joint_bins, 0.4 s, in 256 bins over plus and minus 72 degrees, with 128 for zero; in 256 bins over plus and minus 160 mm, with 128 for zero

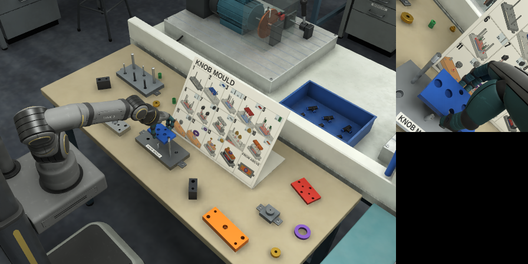R joints -52 -34 -74 129 -31 29 -6, 401 -148 93, 0 1 -100, 100 0 0, 50, tips 13 6 105, 17 69 105, 3 69 105. Torso joints 488. Base. Camera -239 -983 1151, 49 50 -71, 72 -70 0

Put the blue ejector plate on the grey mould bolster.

122 130 119 131 127 120 128 112 128 128 128 128 128 128 128 128 128 128 128 128 128
